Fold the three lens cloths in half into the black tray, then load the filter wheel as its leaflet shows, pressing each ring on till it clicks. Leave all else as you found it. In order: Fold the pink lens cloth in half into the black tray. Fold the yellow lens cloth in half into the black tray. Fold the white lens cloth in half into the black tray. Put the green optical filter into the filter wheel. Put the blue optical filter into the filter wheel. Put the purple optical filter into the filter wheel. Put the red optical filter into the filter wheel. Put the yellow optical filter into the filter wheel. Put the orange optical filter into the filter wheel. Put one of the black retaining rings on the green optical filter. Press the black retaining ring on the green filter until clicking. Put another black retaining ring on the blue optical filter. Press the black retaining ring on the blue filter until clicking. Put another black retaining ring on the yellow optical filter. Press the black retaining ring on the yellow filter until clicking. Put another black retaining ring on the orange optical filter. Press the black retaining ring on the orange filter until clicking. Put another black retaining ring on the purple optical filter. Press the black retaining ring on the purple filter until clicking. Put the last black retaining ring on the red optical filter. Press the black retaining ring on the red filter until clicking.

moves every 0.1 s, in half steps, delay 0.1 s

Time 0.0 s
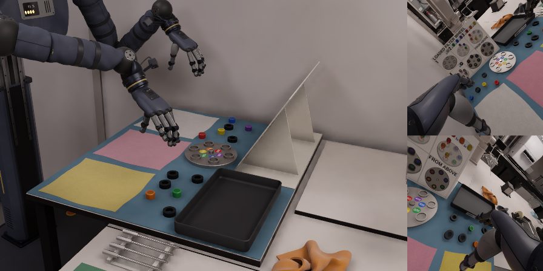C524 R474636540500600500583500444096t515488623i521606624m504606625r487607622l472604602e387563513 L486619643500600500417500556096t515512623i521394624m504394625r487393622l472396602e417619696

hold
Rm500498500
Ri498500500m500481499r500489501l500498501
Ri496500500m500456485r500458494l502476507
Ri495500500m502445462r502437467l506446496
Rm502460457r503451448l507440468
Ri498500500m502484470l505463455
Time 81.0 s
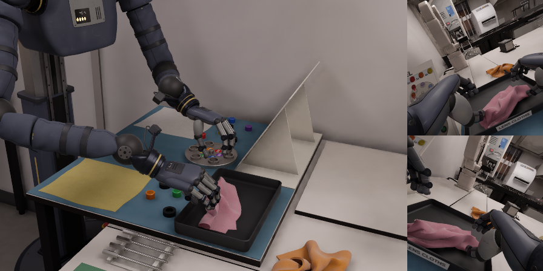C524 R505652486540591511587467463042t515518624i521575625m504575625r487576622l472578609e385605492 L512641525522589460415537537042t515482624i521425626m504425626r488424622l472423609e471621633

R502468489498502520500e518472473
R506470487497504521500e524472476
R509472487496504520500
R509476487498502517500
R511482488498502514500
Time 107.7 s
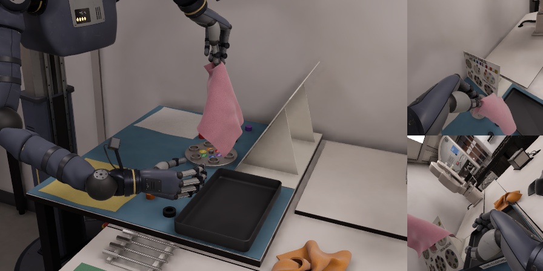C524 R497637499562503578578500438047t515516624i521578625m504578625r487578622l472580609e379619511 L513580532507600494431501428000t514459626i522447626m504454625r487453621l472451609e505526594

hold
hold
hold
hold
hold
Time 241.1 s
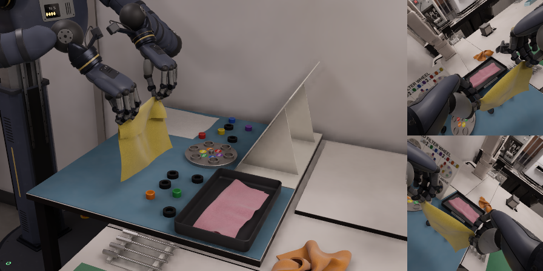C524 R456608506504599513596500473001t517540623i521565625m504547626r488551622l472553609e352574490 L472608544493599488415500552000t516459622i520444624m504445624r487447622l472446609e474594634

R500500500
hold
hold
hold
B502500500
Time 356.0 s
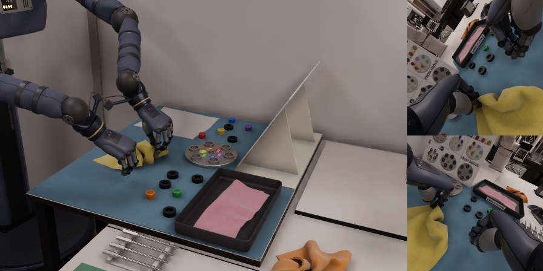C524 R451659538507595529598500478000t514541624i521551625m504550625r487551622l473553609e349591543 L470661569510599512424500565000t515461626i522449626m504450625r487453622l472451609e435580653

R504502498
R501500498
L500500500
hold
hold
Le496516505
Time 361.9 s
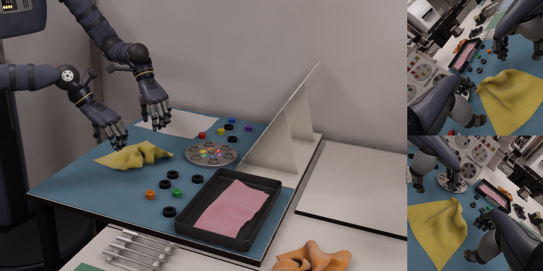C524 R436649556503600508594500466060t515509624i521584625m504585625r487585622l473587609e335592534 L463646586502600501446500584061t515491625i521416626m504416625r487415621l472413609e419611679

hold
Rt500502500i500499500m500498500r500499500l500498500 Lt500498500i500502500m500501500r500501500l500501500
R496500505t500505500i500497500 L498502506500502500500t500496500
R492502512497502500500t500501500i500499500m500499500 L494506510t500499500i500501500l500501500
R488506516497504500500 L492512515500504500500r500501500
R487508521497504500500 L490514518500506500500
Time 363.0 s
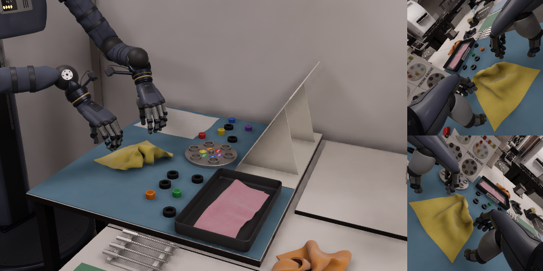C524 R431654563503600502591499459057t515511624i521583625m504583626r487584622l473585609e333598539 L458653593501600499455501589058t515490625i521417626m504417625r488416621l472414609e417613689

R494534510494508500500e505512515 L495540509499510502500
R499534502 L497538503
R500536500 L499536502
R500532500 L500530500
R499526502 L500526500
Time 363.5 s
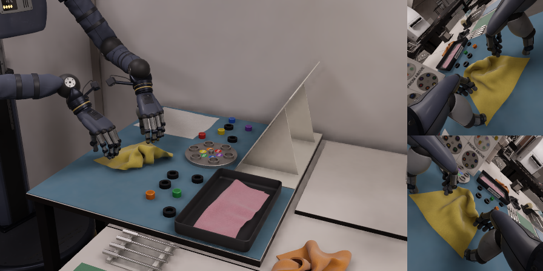C524 R430663565502600499589498455057t515511624i521583625m504583626r487584622l473585609e334601542 L458663595501600499460502592058t515490625i521417626m504417625r488416621l472414609e415614690

R500520500 L500520500
R500518500 L500516500
R500510500 L500510500
hold
hold
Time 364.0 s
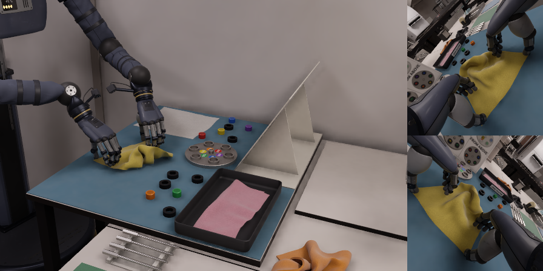C524 R430667565502600499589497455057t515511624i521583625m504583626r487584622l473585609e334603544 L458667595501600499460502592058t515490625i521417626m504417625r488416621l472414609e414615689

R500500500
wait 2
R500504500 L500502500
R500508500 L500504500
R500508500 L500504500
R500508500 L500504500
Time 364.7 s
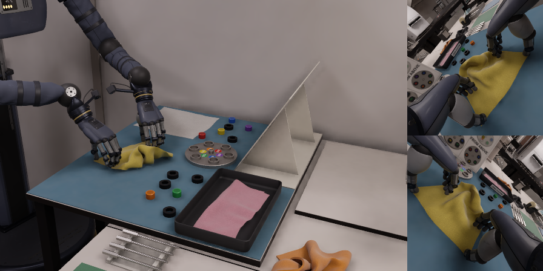C524 R430668565502600499589497455058t514510624i521583625m504583626r487584622l473585609e334603544 L458668595501600498460502592058t515490625i521417626m504417625r488416621l472414609e414615689

L500504500
Rt501501500 L500506500t500499500
hold
R498510499 L502508501
Rt502501500
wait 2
R498502499497502500500t502501501 L500500500
R500496497 L500496500
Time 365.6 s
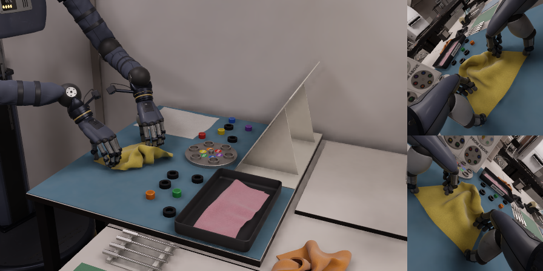C524 R430668565502600499589498454057t515511624i521583625m504583626r487584622l473585609e334603544 L457668595501600499460501592058t515489625i521417626m504417625r488416621l472414609e414615689

R505496497 L503494497
R508496494 L504494495
R505500497t499500500 L502498494
R501504498 L500504497
R500504500
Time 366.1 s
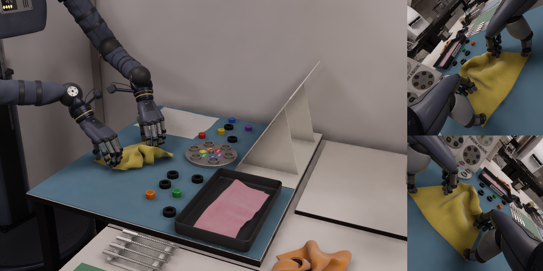C524 R431668564502600499589497454057t516511625i521583625m504583626r487584622l473585609e335603544 L458668594501600499460502592057t515489625i521417626m504417625r488416621l472414609e414615688

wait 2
Rt499499499
hold
R500504500 L500504500
L500506500
R498504499 L500508500
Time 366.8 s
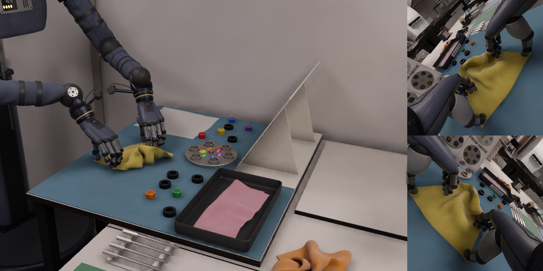C524 R431668564502600498589497454058t515510624i521583625m504583626r487584622l473585609e335603545 L458668594501600498460502592057t515489625i521417626m504417625r488416621l472414609e414615688

R498506499
L499510502
R500508500
Rt500499501
R498510499t500499501
Lt500501500
R498510499
hold
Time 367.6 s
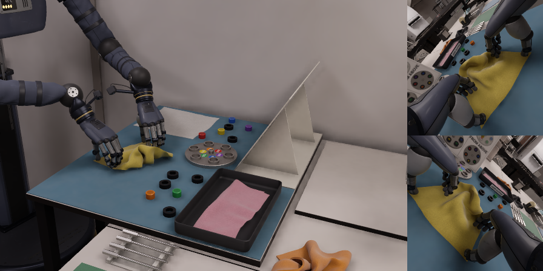C524 R431668564502600499589498454057t515511624i521583625m504583626r487584622l473585609e335603545 L458668594501600499460501592057t515489624i521417626m504417625r488416621l472414609e414615688

hold
Rt500504500i500495500m500495500r500495500l500495500 Lt500495500i500505500m500505500r500505500l500505500
hold
Rt500505500i500495500m500495500r500495500l500495500 Li500505500m500505500r500505500l500504500
R500508497i500495500m500495500r500495500l499495500 Li500505500m500505500r500505500l500504500
Rt501505500i500495500m500494500r500495500l499495500 Lt501495500i500505500m500505500r500505500l500504500
R500510497t501500500i500495500m500494500r500495500l500495500 Lt501500500i500506500m500505500r500505500l500504500
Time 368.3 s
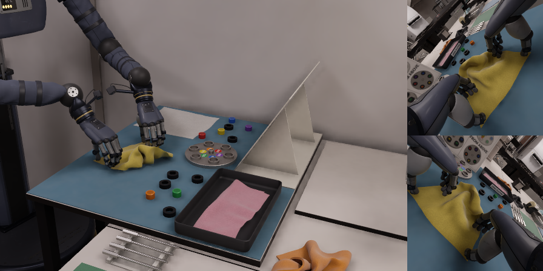C524 R431668564502600499589498454048t515512624i521575625m504575626r487576622l472576609e335603545 L458668594501600499460501592048t514488624i521425626m504425625r488425622l472422609e414615688

Ri500495500m500494500r500495500l500495500 Li500506500m500505500r500505500l500504500
Ri500496500m500494500r500495500l500495500 Li500506500m500505500r500505500l500504500
Ri500495500m500494500r500495500l500495500 Li500506500m500505500r500505500l500504500
Rt500501500i500495500m500494499r500494500l500495500 L502510501i500507499m500505500r500505500l500505500
R498510499i500495500m500494499r500495500l500495500 Li500508499m500505500r500505500l500505500
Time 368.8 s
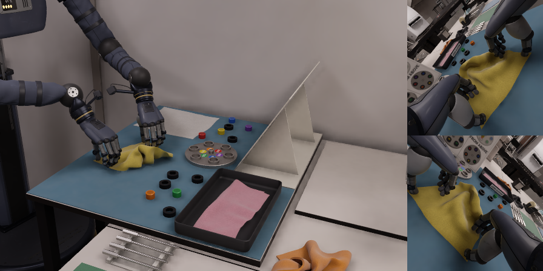C524 R431668564502600499589498454043t515511624i521568625m504568626r487569622l472569609e335603545 L458668593501600498460502592044t515490624i521430626m504432625r488432621l472428609e414615688

Ri500495500m500494499r500494500l500495500 Li500503499m500505500r500505500l500505500
Ri500495500m500495500r500494500l500495500 Lm500505500r500505500l500505500
Ri500495500m500496500r500494500l500495500 Lm500506500r500505500l500505500
Ri500495500m500496500r500494500l500495500 Lr500505500l500506500
Ri500495500m500495500r500494500l500495500 Lt500494500m500502499r500502500l500504500
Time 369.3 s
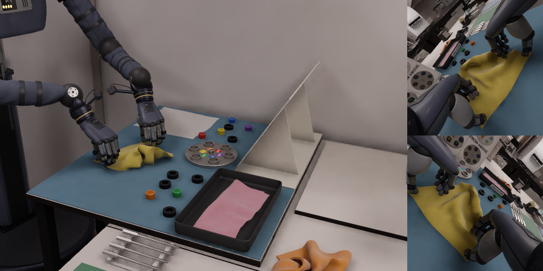C524 R431668564502600499589498454034t515511624i521561626m504560625r487559622l472561609e335603545 L458668593501600498460502592040t515490624i521434625m504437626r488440622l472436609e414615688

Ri500494499r500494500l500495500 L499512504t500489500i500503500m500502499r500501500
R498512499i500493499m500495500r500494500l500495500 Lt500484499i500505499m500503498
Ri500493499m500495500r500494500l500495500 Li500506499m500503499r500501500l500501500
Ri500495500m500495500r500494499l500495500 L501508498t501485498i500505499m500504499r500502500l500502500
Ri500495500m500495500l500495500 Lr500503500l500503500
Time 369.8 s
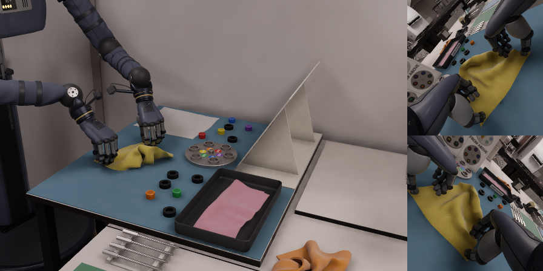C524 R431668564502600499589498454026t515512624i521553625m504553625r487550622l472553609e335603545 L458668594501600499460501592030t515485624i521439624m504441624r488442622l472440609e414615688

Ri500495499m500495500 Lt501488499i500503500m500503500r500503500l500503500
Rt500509500i500497499m500499500 Li500503500m500503500r500503500l501503500
R497512500t501515500i500497499m500498499 Lt500490499i500503500
Rt501520498i500496498m501497498 Lt500489498i500503500m500503500r500503500l500503500
Rt501521498i499495498m501496498 Li500503500m500503500r500503500l500503500
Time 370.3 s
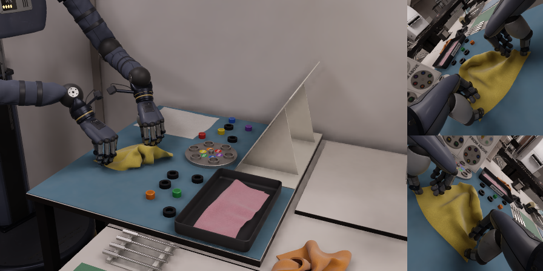C524 R431668564502600499589498454021t514513625i521548625m504549625r487547621l472549609e335603545 L458668594501600499460501592016t515475624i521444624m504446624r488446622l473444609e414615688

Ri499496498m500496499 L503506497t501492499i500503500m500504500r500504500l500504500
R502510494 L503506497t501493499i500503499
R504508493t502518497i500498499m500498500 L503508497t501494499i500503499m500503500r500503500l500503500
Lt501493499i500504500m500503500r500503500l500503500
Rt501511498
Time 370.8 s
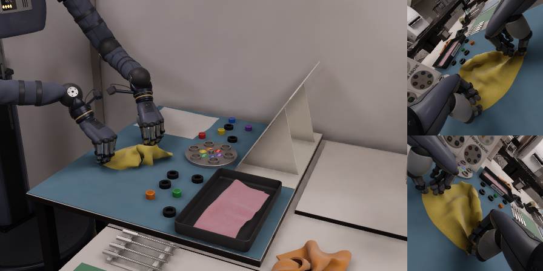C524 R431668564501600499589498454002t515527623i520543622m504544624r487547621l472549609e335603545 L458669594501600499460502592005t515470623i521448623m504451624r487451622l472449610e414615688

R503508497i500499500 Lt501492499m501503500
Lt500491498i500503499m501503499
R501510498 Lt500491498m500503499
R503512497t501508499
Lm500502500
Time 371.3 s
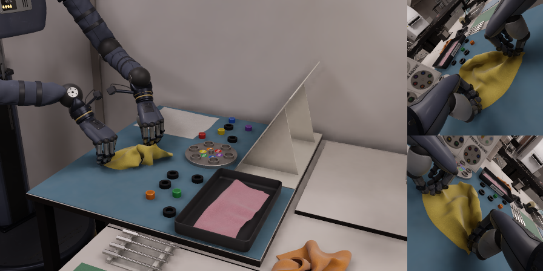C524 R431668564502600499589497454001t515528623i520543623m504544624r487547621l472549609e335603545 L458669594501600499460501592000t515465623i521453623m504455624r488453622l472451610e414615688

Lt501494499i499501500
R501510496t501509498 Li499502500
hold
Lt501493499i500503500
Lt501493498
hold
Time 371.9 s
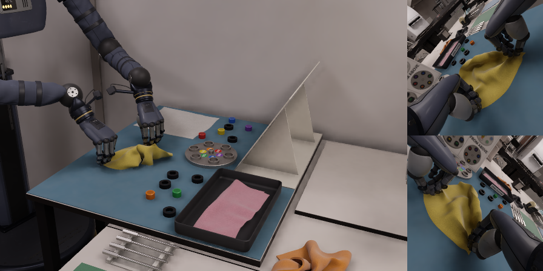C524 R431668564502600499589498454000t515528624i520543623m504544624r487547621l472549609e335603545 L458668594501600499460502592000t515465624i520453624m504456624r488453622l472451610e414615688

Lt501492498i500503499
hold
Li500503499
R503502497500500500500 L503504497
hold
Lt501492498
Li499503499
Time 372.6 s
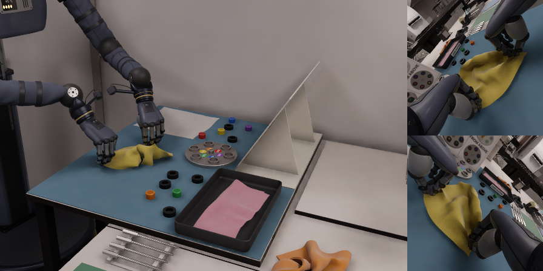C524 R431668564502600499589498454000t514530623i520544623m504544624r487547621l472549609e335603545 L458668594501600499460501592000t515464624i521454624m504456624r488453622l472451610e414615688

hold
L501500498
hold
R500500500 Lt501492498
hold
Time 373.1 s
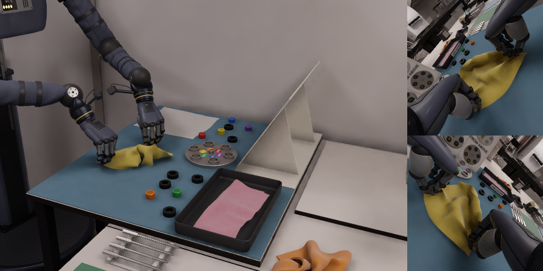C524 R431668564502600499589498454000t514531623i521544623m504544624r487547621l472549609e335603545 L458668594501600499460502592000t515463624i520453624m504455624r488453622l472451610e414615688

hold
Rt501505499i500499500m500502501r500502501l499501500 Lt501494498i500502499m500499500r500498500l500499500
Rt501496501i501513504m499513503r500510502l497512502 Lt500506500i501487503m499486503r499491501l497488502
Rt501484501i501528504m499530503r498526502l497527502 Lt500521501i501470503m499470502r499475502l497473502
Rt500478501i500537501m500532501r499530500l500531500 Lt500527501i502463502m500466502r499467500l501467499
Rt500481500i500532498m501531498r501527499 Li500471499m501475499r501475499
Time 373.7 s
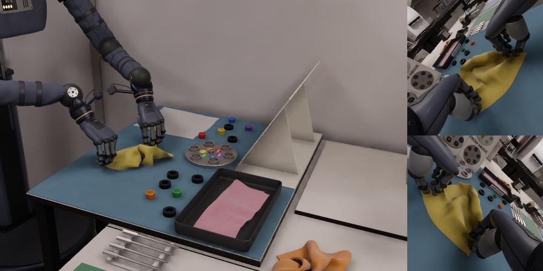C524 R431668564502600499589498454025t515522624i521560627m503564627r486565623l469569612e335603545 L458668594501600498460502592024t515475625i521438628m503435627r486436624l469432612e414615688

Rt500491500i499523496m501517498r502514498l501512498 Li499479495m501486498
R501502498t500496500i500506499m500506499r501506499l502506499 Li499491497m500492499r501494499l501495499
Rt500496500i500499500 Li500498500
Rr500501500 L499502502i500503501m500499500
Li500504501m500501500
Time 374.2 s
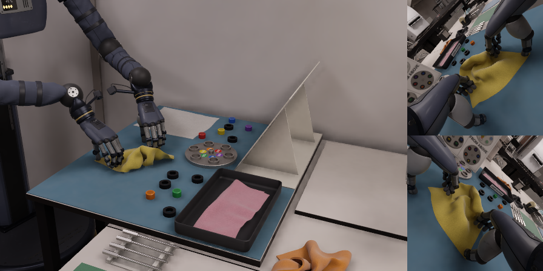C524 R431668564502600499589498454060t515510624i521586625m504585625r487584622l472587610e335603545 L458668594501600499460502592062t515490625i521412625m504414625r488415622l472413609e414615688

Rt500497500
Lt501501499
hold
Rt500496500 Lt501502500
Lt501501500
hold
hold
hold
Lt500500501
hold
Lm500501500
hold
hold
Lt500501500
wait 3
R501504498500500503500t499496501 L501504498502502501500
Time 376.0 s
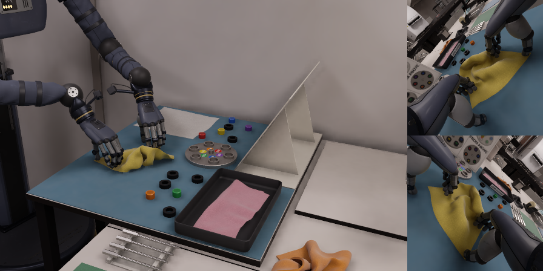C524 R431668564502600499589498454061t515509624i521585625m504585625r488585622l473587610e335603545 L458668594501600499460501592060t515490625i521416625m504416625r488415622l472413609e414615688

R503506497502500504500 L503506497503502503500
L503508497
R500508500t499495500r500499500 Lt499501499m500499500
R498510499t500502499i500497500r500495500l500494500 L500510500t499500499m500498501
R498510499t500507499i500495500m500498500 Li500499500
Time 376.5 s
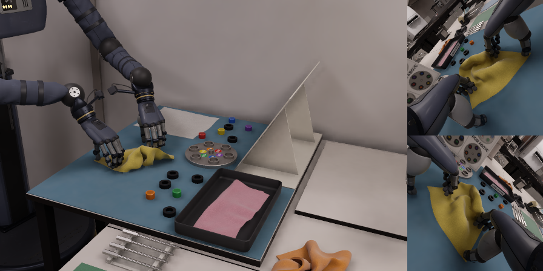C524 R432668564500600500589500454061t515508625i521584625m504585625r488583622l473585610e336603545 L458668593500600499461501592060t515492624i521417625m504417625r488415622l472413609e415614687

Rt501509499i500495500r500496500 Lm500497501
Ri500495500m500496500r500496500l500498499 Li500498500
R500510497t500507500i500497500m500495500l500497500 L500510500
R501512498t500505500r500497500 L500512500t500499501m499496502
Rt500504500r500497500l500497500
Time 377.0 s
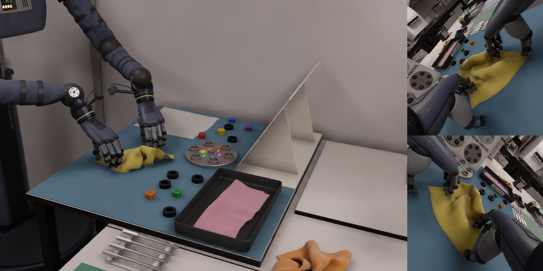C524 R431668564500600500589500454056t515510624i521577625m504584625r488577622l473579609e336603545 L458668593500600499461501592060t515491624i521416625m504417625r488415622l472413609e415614687

Rt500503500i500501500
hold
Rt500502500 Li500501500m500495501
L503510500m500499500r500505500l500505500
L503506500t501495500i500503500m500501500r500507500l500507500
L501500498t501491499i500505500m500503500
Rt500502500 L503494497t501490499i500505500
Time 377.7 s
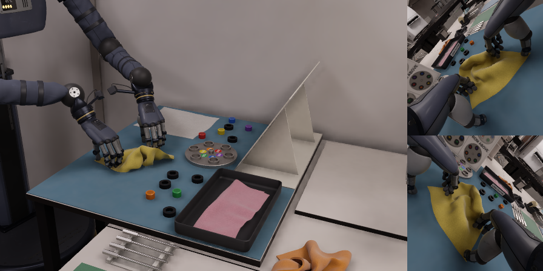C524 R432668564500600500589500454057t515509624i521578625m504583625r488575622l473577609e336603545 L458668593500600500461500592057t515489625i521417625m504417625r488420622l472419609e415614687

L504488495t500501500i501500500m500501500r500497500l500497500
L507484492i500498500
L508488488i500498500l500497500
L514492478502500501500
L519496472
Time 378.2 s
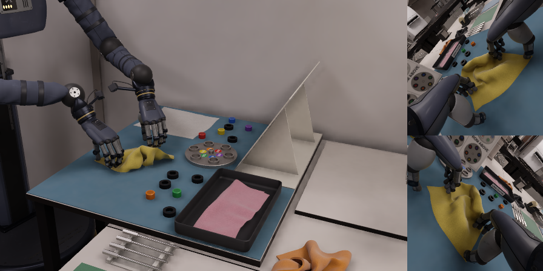C524 R432668564500600500589500454057t515508624i521578625m504582625r488575622l473577609e336603545 L460666592499600500461500592054t515488625i521418625m504418625r488418622l472416609e417613684

L522496469
L517500475500502500500
L510504485
L505510494
L501516498
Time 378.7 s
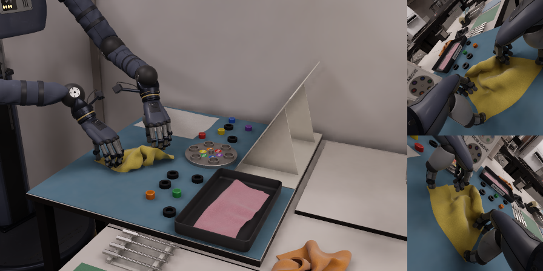C524 R432668564500600500589500454057t515508624i521578625m504582625r488575622l473577609e336603545 L464665586499600501462499592054t515488625i521418625m504418625r488418622l472416609e419611678

L500518500
L500516500503500500500
L500512500
L501508498500500500500
Lm500499501
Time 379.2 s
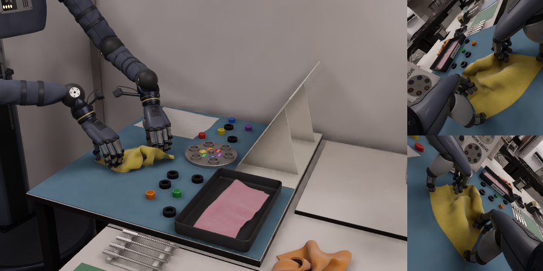C524 R432668564500600500589500454057t515508624i521578625m504582625r488575622l473577609e336603545 L464668586499600501462499592054t515488625i521419625m504419625r488418622l472416609e418611677

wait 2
Lm500498501
R497510500 L500510503
Lm500497501
L500512503i500498501
R498510499
Lm500496502
L500514500i500498500
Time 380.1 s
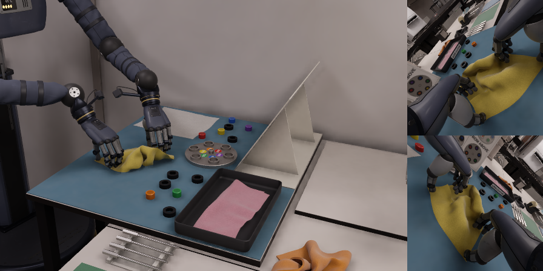C524 R432668564500600500589500454056t515509624i521578625m504583625r488575622l473577609e336603545 L464668586500600500462500592054t515488625i521419626m504419625r488418622l472416609e418611677

Lm500496501
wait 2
Li500497500m500495501
hold
Lt499500500m500494502
Li500497500
hold
Rt501505500i500499500m500497500 Lt500493500i500506500m500505501r500507500l500507500
Rt501510500i500497500m500496500 Lt500488500i500512500m500511500r500512500l500512500
Rt501513499i500495500m500495500 L500512503t500488500i500512500m500511500r500511500l500511500
Lt500496500i500501500m500502500r500504500l500504500
Rt501513499i500496500m500494500r500498500l499499500 L500514506t501491498i500503499m500504499r500504500l500503500
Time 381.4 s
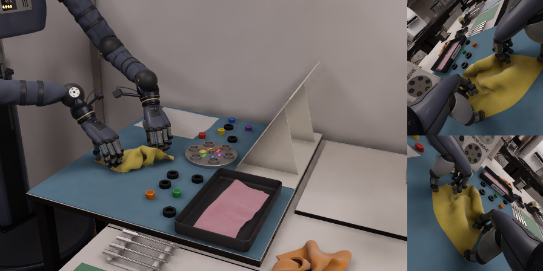C524 R431668564500600500589500454050t515513624i521575625m504582625r488575622l473577609e336603545 L464668585500600500462500592038t515480625i521428626m504427626r488429622l472428609e418611677

Rt501510499i500496500m500493500r500497500l499497500 Lt501488498i500506499m500505499r500504500l500504500
Rt500509500i500496500m500493500r500496500l500496500
R498512499i500497500m500493500r500496500l500496500 Lr500502500
Rt500507499i500497499m500492499r500496500l500497500 Lt500496499i500507499m500503500r500503500l500503500
Rt500508499i500496500m500493500r500497500l500497500 Lt499507501i500503500m500499501r500497500l500497500
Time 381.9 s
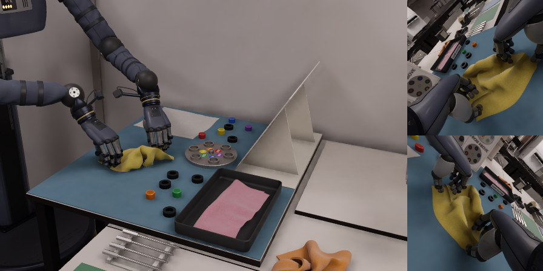C524 R432668564500600500589499454036t515521624i521569625m504576625r488570622l473572609e336603545 L464668585500600500462500592023t516468623i521429625m504432624r488434622l472432609e418611677

R503502500500500500500t501508499r500497500l500497500 L501502498500500500500m500499501
R504500498t501508499i500497500m500496500l500497500 Li500504500
Rt500507499i500496499m500495499r500496500l500496500 Li500504500
Rt500505499i500496499m500495499r500496500l500496500
Rm500496500l500496500 Lm500499500
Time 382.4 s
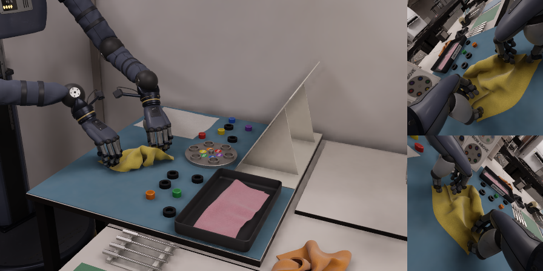C524 R432668564500600500589500454020t516531623i521564624m504569624r488565622l473567609e336603545 L464668585500600499461501592029t515475624i521431626m504432625r488430622l472429609e418611677

Rt500501500r500497500l500497500
Rt499492502i500506501m500502501r500501500l500501500
Ri500507502m500503501r500507500l500507500
R500502500m500504501 Li500502499
R500506500t500496501 L500506503
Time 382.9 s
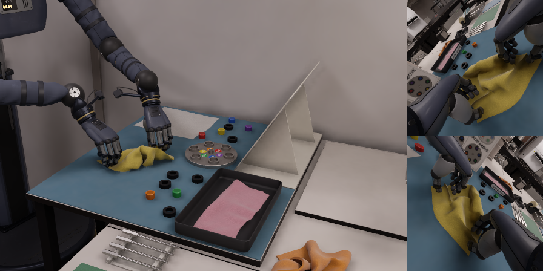C524 R432668564500600500589499454025t515528624i521568625m504568625r488567622l473568609e336603545 L464668585500600499462501592029t515475624i521431626m504431625r488430622l472429609e418611677

R500510500t500496501 L502508501
R500512500 Li500499500
Rt500496501i500502500 L502508501
Rt500495501 Lt500500501
Ri501503500 L500510500
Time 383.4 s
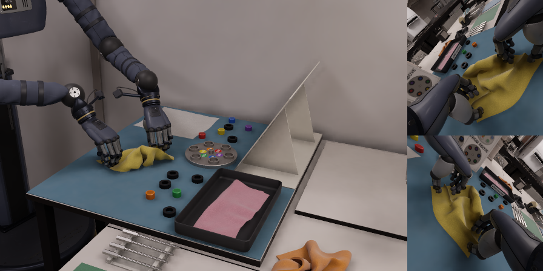C524 R432668564501600500589499454028t514526624i521569625m504569625r488569622l473571609e336603545 L464668585500600499462501592028t515475624i521432625m504431625r488430622l472429609e418611677

Rt501495501i500501500
L502510501i500499500
Rt501494501i500499500 Lt500501500m500501500
R497512500
Rt501494501
Rm501502500
Rt501501501i500495500m500496500r500495500l500495500 Lt500496500i500504500m500505500r500505500l500505500
Rt500503500
Rt500504500i500494500m500495500r500495500l500495500 L502508501t500495500m500505500r500505500l501505500
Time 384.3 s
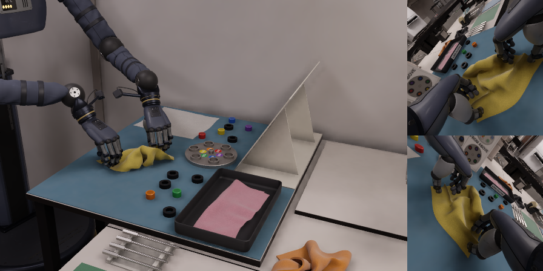C524 R432668564501600500589499454024t514527624i521565626m504567625r488566622l473567609e336603545 L464668585500600500462500592026t515475625i521434625m504433625r488434622l472432609e418611677

R498510499t501504500i500494500m500495500r500495500l500495500 Lt500494500i500504500m500505500r500505500l501505500
Rt501504500i500494500m500495500r500495500l500495500 Lt500494500m500505500r500505500l500505500
Rt501505500i500493500m500495500r500495500l500495500 Lt500493500i500504501m500505500r500505500l500505500
Rt501506500i500492499m500495500r500495500l500495500 L501508498t500492499i500504500m500505500r500505500l500505500
R498512499t501506500i500497499m500495500r500495500l500495500 Lt500497499i500505500m500505500r500505500l500505500
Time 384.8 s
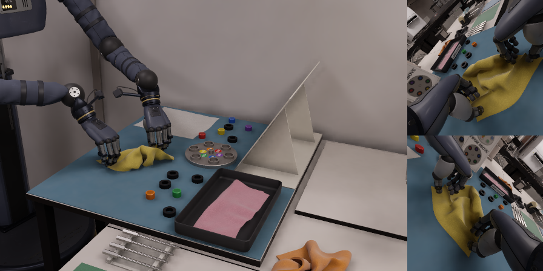C524 R432668564501600499589499454013t515532625i521560627m504559625r488558622l473560609e336603545 L464668585500600500461500592017t515472626i521439626m504441626r488442622l472440609e418611677

Rt500505500m500495500r500494500l500495500 L501508498i500506500m500506500r500505500l500505500
Rt500506500m500495500r500494500l500495500 Li500505500m500506500r500505500l500505500
Rt500506500m500494500r500494500l500495500 L501506498i500506500m500506500r500506500l500505500
Rt501501500m500494500r500494500l500495500 Li500506500m500501500r500506500l500506500
Rm500494500l500496500 L500510503i500506499m500500499r500505500
